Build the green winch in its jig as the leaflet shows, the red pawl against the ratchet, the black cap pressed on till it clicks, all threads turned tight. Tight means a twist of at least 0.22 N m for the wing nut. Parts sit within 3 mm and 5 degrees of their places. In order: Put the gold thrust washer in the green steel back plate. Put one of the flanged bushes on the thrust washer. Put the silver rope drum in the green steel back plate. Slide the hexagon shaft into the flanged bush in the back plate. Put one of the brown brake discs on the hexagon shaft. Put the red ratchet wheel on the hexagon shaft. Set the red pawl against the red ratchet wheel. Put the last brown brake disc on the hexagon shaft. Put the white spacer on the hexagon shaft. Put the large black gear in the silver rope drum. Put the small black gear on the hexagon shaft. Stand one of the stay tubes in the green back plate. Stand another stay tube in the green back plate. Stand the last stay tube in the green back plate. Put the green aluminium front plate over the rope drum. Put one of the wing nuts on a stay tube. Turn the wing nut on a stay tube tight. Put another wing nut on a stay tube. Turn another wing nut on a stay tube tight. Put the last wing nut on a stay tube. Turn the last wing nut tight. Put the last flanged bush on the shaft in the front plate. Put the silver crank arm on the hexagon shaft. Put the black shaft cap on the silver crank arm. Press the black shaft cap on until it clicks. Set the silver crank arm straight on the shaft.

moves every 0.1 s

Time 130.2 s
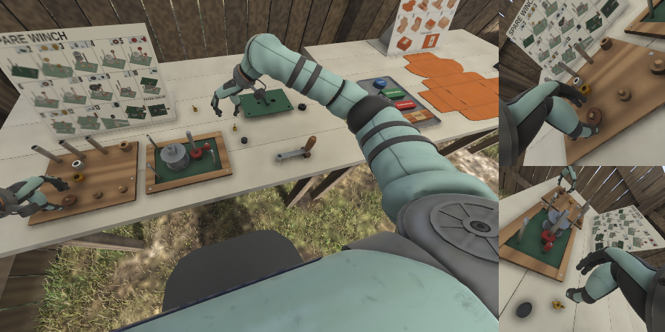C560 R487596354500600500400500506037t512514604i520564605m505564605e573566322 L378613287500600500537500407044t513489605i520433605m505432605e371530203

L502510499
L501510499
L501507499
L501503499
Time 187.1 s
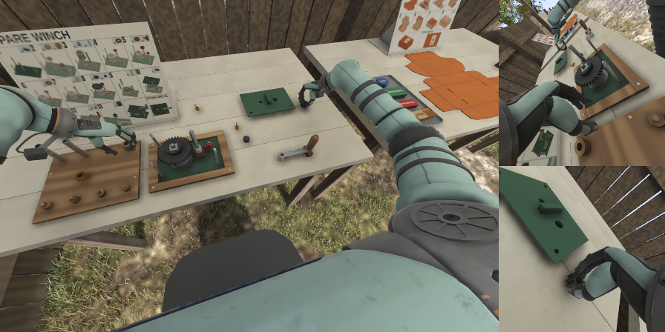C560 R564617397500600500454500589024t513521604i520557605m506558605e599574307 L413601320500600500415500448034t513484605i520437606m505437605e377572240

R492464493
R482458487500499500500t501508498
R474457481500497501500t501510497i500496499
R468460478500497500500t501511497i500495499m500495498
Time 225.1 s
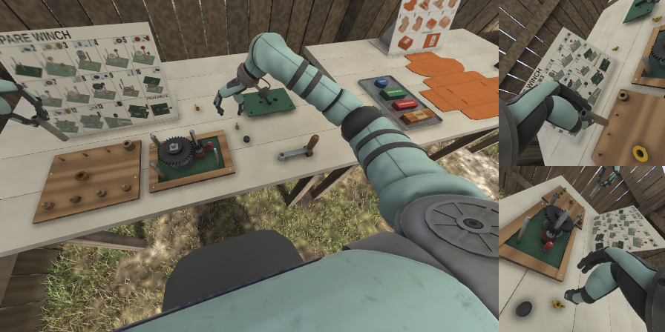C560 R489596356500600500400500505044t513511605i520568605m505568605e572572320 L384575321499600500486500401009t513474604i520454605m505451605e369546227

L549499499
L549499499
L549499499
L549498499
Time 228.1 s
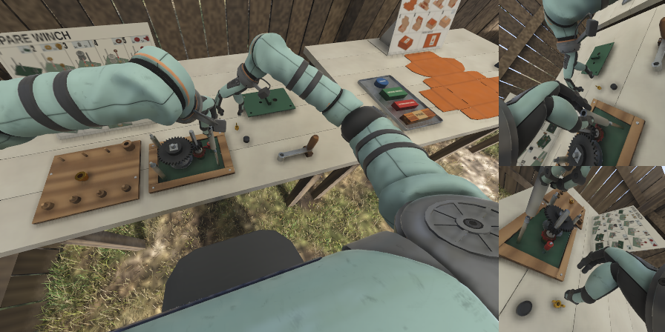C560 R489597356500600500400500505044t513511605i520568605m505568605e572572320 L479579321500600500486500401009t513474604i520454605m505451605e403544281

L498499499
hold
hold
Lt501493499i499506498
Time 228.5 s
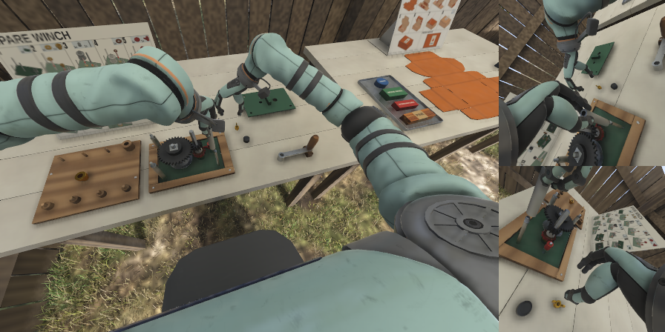C560 R489597356500600500400500505044t513511605i520568605m505568605e572572320 L479580321500600500486500401009t513474604i520454605m505451605e403544281

hold
hold
L501499499t501495499i499503499m500501500
L502499499
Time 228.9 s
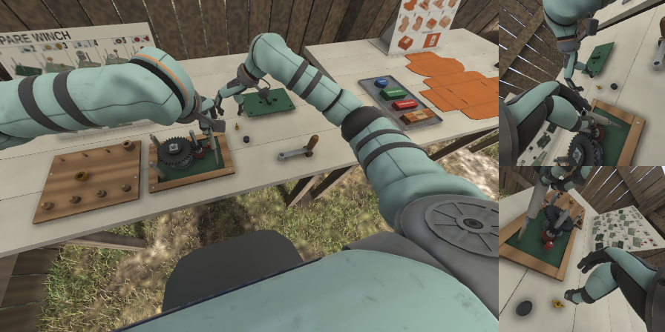C560 R489597356500600500400500505044t513511605i520568605m505568605e572572320 L479580321500600500486500401009t513474605i520454605m505450605e403544281

L502498498
L502498498
hold
hold
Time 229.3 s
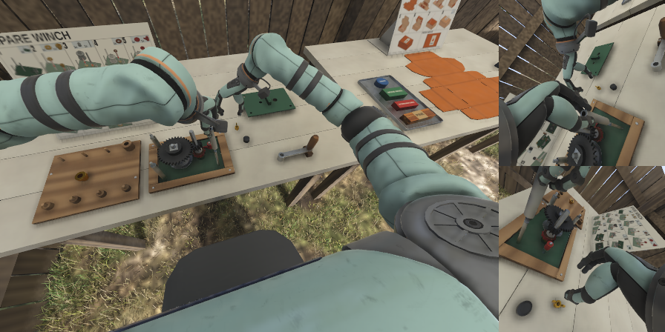C560 R489597356500600500400500505044t513511605i520568605m505568605e572572320 L480580321500600500486500401009t513474605i520454605m505450606e404544282

L500499499
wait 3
L499499498
L498501498
L499502498
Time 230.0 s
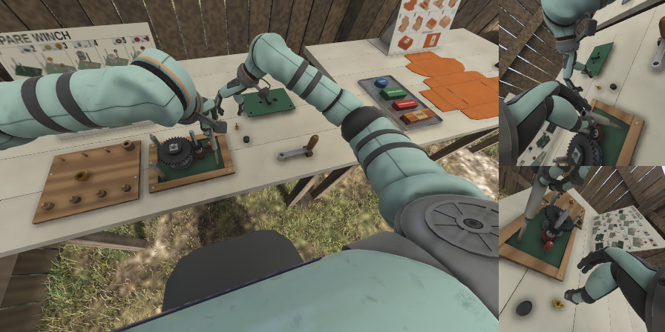C560 R489597356500600500400500505044t513511605i520568605m505568605e572572320 L479580321500600500486500401009t513474605i520454605m505450606e404545281

L500502498
L500503498
L500504499e500510500
L500502499
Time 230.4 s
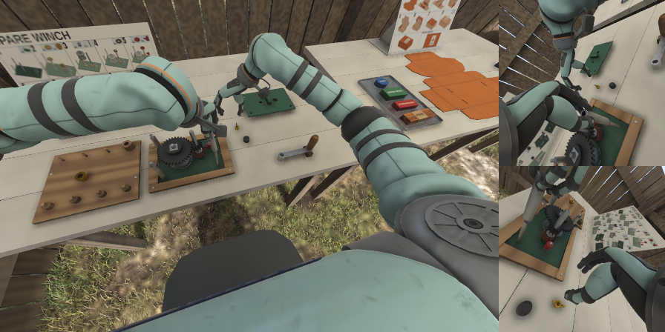C560 R489597356500600500400500505044t513511605i520568605m505568605e572572320 L480582321500600500486500401009t513474605i520454605m505450606e404547281

L499500499
hold
hold
hold
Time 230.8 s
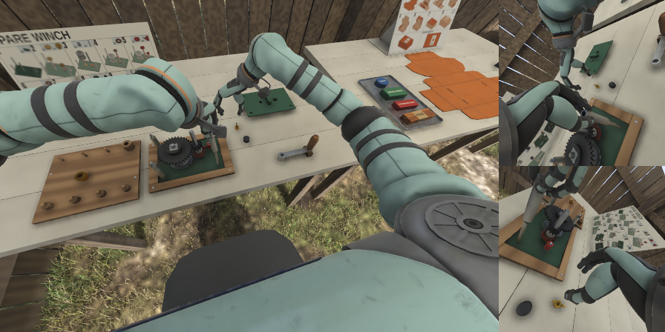C560 R489596356500600500400500505044t513511605i520568605m505568605e572572320 L479583321500600500486500401009t513474605i520454605m505450606e403547281

L500503499
L500508499
L500517499
L500525499
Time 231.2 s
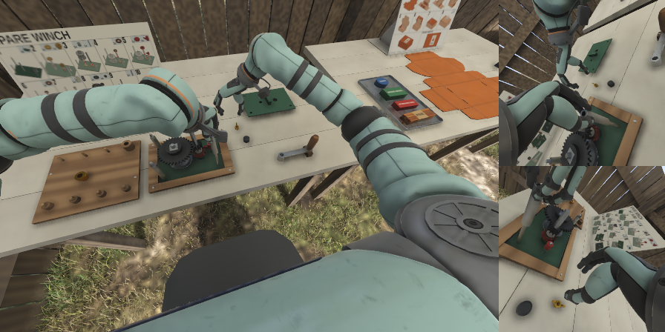C560 R489596356500600500400500505044t513511605i520568605m505568605e572572320 L479587321500600500486500401009t513474605i520454605m505450606e403551281

L501528499
L501529499
L500526498
L500521498
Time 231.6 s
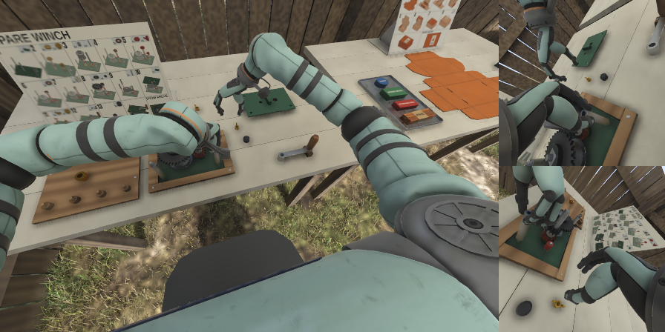C560 R489596356500600500400500505044t513511605i520568605m505568605e572572320 L480600321500600500486500401009t513474605i520454605m505450606e404560280

L500514499
L500507499
hold
hold
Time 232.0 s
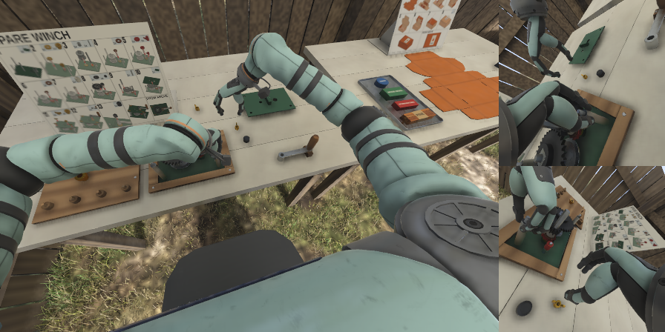C560 R489596356500600500400500505044t513511605i520568605m505568605e572572320 L480605321500600500486500401009t513474605i520454605m505450606e404564279

hold
Rt500499500i500501501m500499500
Rt500494500i499506501m499492498
Rt500487500i496514500m499476483
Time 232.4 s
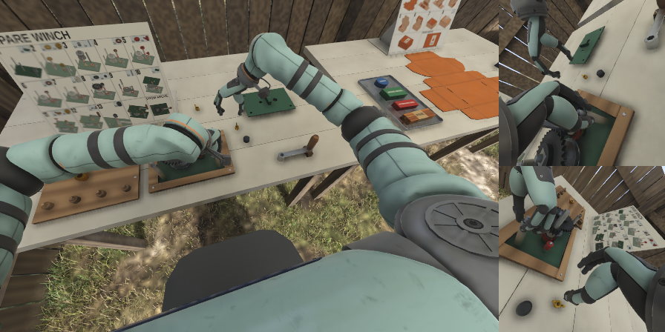C560 R489596356500600500400500505047t513508605i519572606m505563604e572572320 L480604321500600500486500401009t513474605i520454605m505450606e404563279

Rt500482499i495517498m499471466
Rt500484498i494514497m500480463
Ri498508498m500493479
Ri498503499m501499491
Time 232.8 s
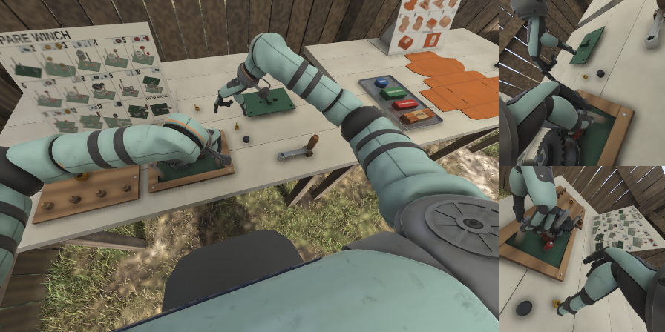C560 R489596356500600500400500505060t513491603i514589604m505537566e572572320 L480604321500600500486500401009t513474605i520454605m505450606e404563279

Ri499501500m501499496
hold
hold
Rm500500499
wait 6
R501498500500501500500t500506502i500493502 Lt501497499i499502499
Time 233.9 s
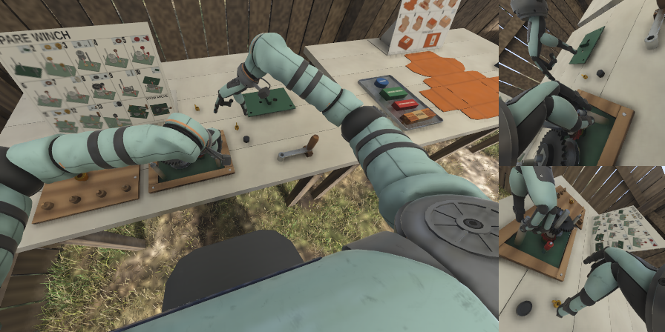C560 R489596356500600500400500505060t513490603i513589604m505536563e572572320 L480604321500600500486500401009t513474605i520454605m505450606e404563279

R502498502500503500500t500515503i500485503m500500499 Lt500499500i500501500m500501500
R506498507500507500500t500506501i500494501m500500499 L500498499t500501500i500499500m500499500
R511498512500510500500t500514502i500487502m500500499 L500497499t500501500i500499500m500498500
R515499516500514500500t500497499i500503499m500500501e506502498 L500494499t500502500i500498500m500497500
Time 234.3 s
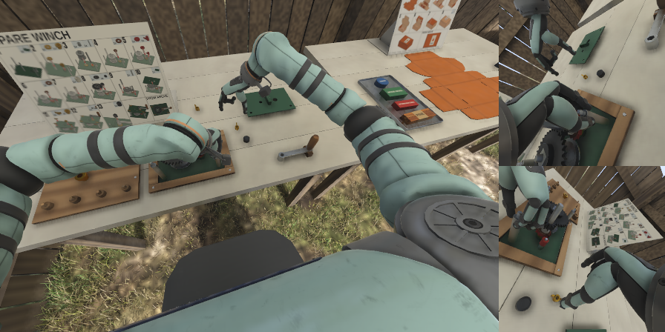C560 R492596359500600500401500515044t513501605i513577606m505537562e574571319 L480604321500600500486500401012t513476605i520453606m505449606e404563279

R517499520500517500500i500504499m500500501 L500489499t500503500i500497500m500497500
R518498521500519500500 L500477499t500506500i500491500m500493500
R519498522500519500500 L499466498500501500500t500504500i500490500
R519499522501518500500 L494463497500502500500t500501500
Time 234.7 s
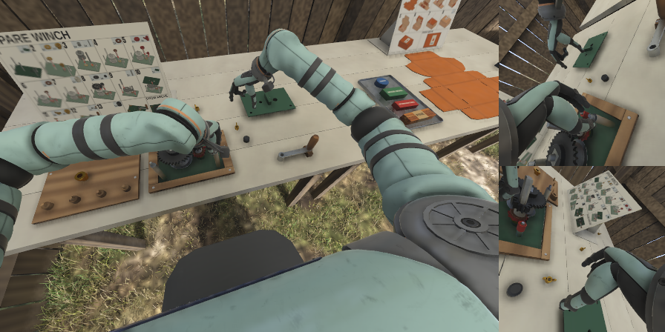C560 R500596369500600499409500541049t513497604i513581605m505537563e578571318 L479595321500600500485500401024t513480605i520445606m505443606e403557280

R518498522501519500500 L487466497500504500500
R517498521500519500500 L474476496500509500500
R517498521500518499500 L462487494500513500500e465506470
R517498521501518499500 L453494493500515500500e459512460
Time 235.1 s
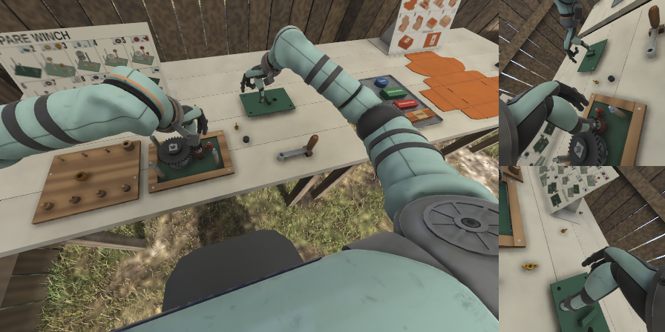C560 R508597379500600499424500565050t513497604i513581605m505537563e580569318 L469585320500600500473500404026t513480605i520441606m505441606e392552272

R518498522501519500500 L448498492500517500500e461510454
R518499522501519500500 L446499492500518500500e466507452
R518498522500519500500 L447499492500518500500e471503453
R519500521500518499500 L448501492500518501500e478502457
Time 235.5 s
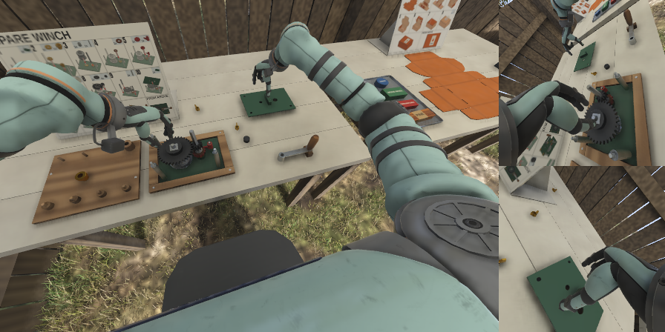C560 R516596390499600499446500584050t513497604i513581605m505537563e580567319 L446584317501600500449501414026t513480605i520441606m505441606e377555251

R519503521501518499500 L448504492500518501500
R516511518501516500500 L450512493500518501500
R512521514500513500500 L453520493500517501500
R509525510500509500500 L455526493499516501500
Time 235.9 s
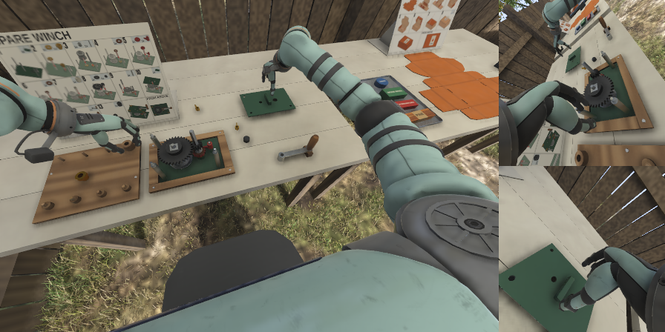C560 R523602398499600499468501595050t513497604i513581605m505537563e578568320 L424590314500600500428501431026t513480605i520441606m505441606e371557236

R505525505501505500500 L458529494500515501500
R503518501 L465526494500512501500
R501509499 L473521495500509501500
L484512497500506501500
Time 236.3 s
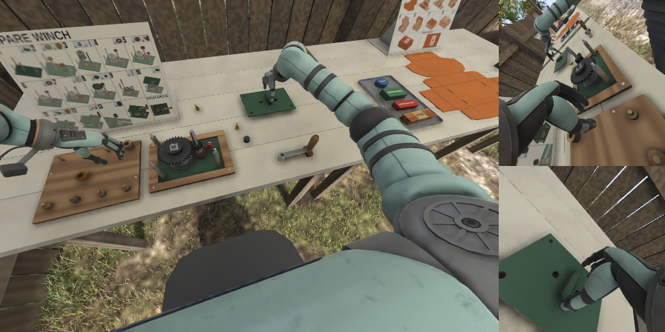C560 R524610400499600500472500596050t513497604i513581605m505537563e577572319 L408602312501600500416500445026t513480605i520441606m505441606e371562230

R501500498 L493505498500503501500
R501499499
L501499499
hold
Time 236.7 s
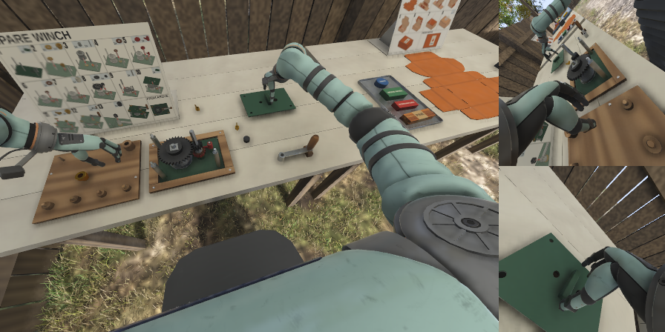C560 R524611400499600500472500596050t513497604i513581605m505537563e577572319 L406604311500600500415500447026t513480605i520441606m505441606e371563230

hold
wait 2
R500498498
L502498499
hold
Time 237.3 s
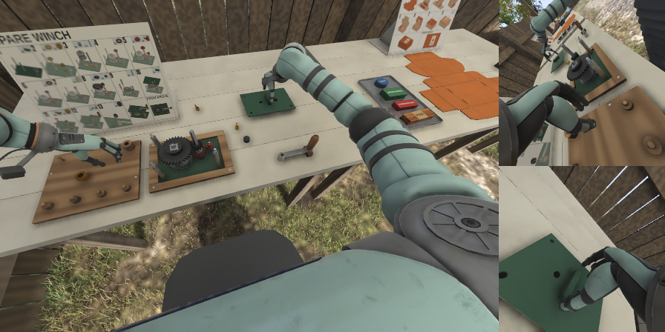C560 R524611400499600500472500596050t513497604i513581605m505537563e577572319 L406604311500600500415500447026t513480605i520441606m505441606e371563230

hold
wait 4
R501505499
R502510500500500499500
R502510500
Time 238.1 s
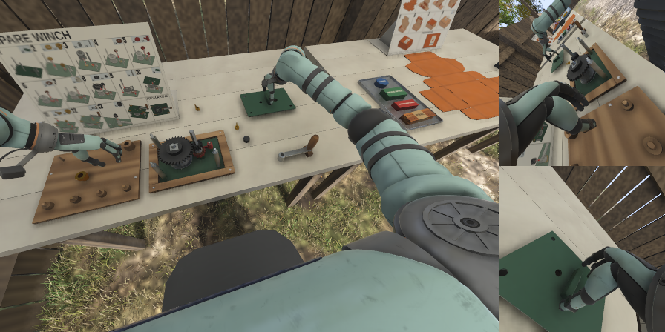C560 R524613400500600500472500596050t513497604i513581605m505537563e576573319 L406604311500600500415500447026t513480605i520441606m505441606e371563230

R501507499
R501503499
R501500499
hold
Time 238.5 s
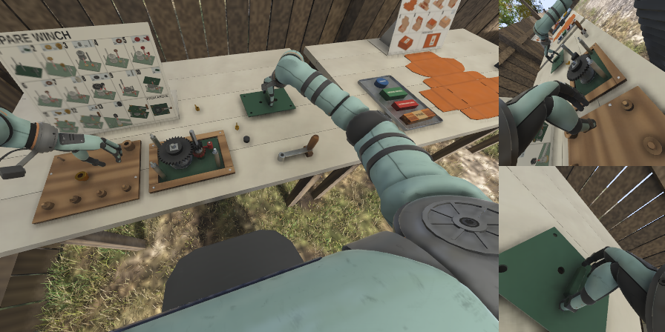C560 R525616400500600500472500596049t513497604i513581605m505537563e576574318 L406604311500600500415500447026t513480605i520441606m505441606e371563230

hold
Rt500503500i500497500
Rt500505500i500495500
Rt500505500i500495500
Rt500505500i500495500
Rt500505500i500495500
Rt500505500i500495500
Rt500501500i499500500
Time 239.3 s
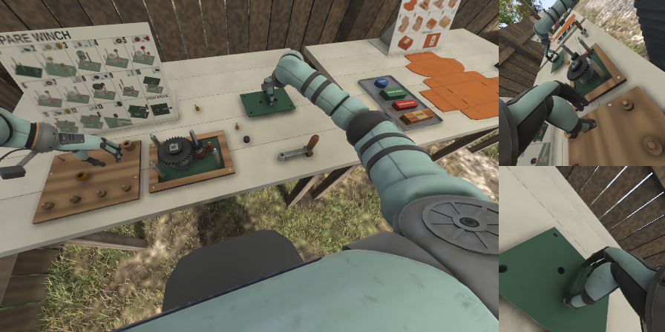C560 R524616400500600500472500596037t513505604i512573605m505537562e576574318 L406604311500600500415500447026t513480605i520441606m505441606e371563230

Rt500516499i501483499m500500499
Rt502534494i503465493m500500497
Rt504547486i506454484
Rm500500497
Rt504547484i506454483m500500497
hold
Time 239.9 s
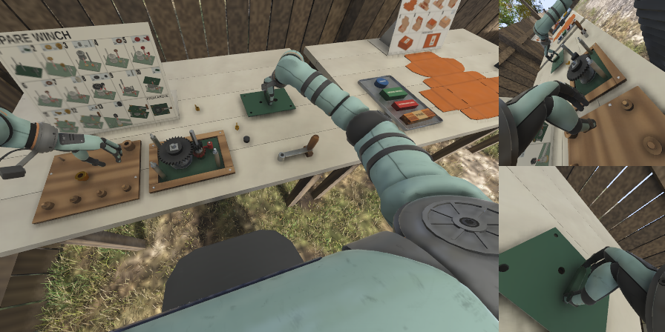C560 R525616400500600500472500596035t513507605i512572605m505537558e576574318 L406604311500600500415500447026t513480605i520441606m505441606e371563230

Rm500500497
hold
hold
R500496499i505452482m500500498
R500492499
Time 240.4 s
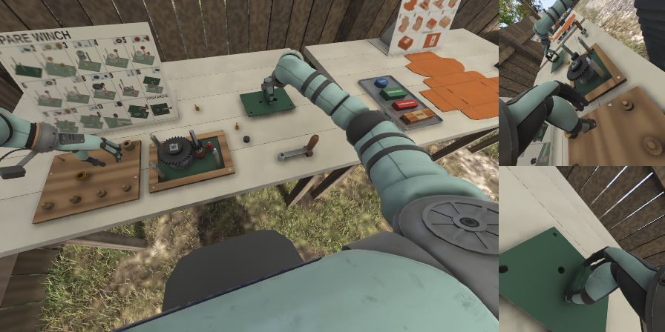C560 R524616400501600500472501596034t513508605i513573605m505537555e576574318 L406604311500600500415500447026t513480605i520441606m505441606e371563230

R500481498
R499469496m500501498
R496460492
R491454488
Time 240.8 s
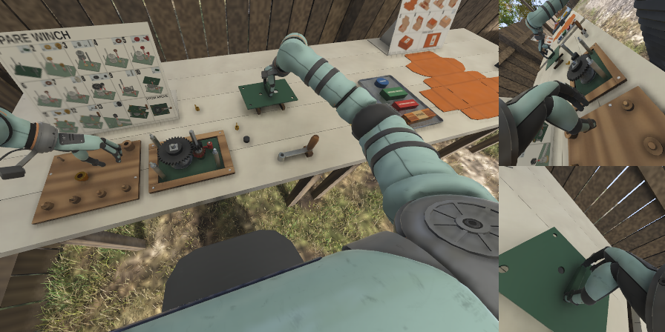C560 R523602398500600500472500596035t513508605i513573605m505538553e577570319 L406603311500600500415500447026t513480605i520441606m505441606e371563229

R485453483
R479455477 L500499499
R475459473
R472463470
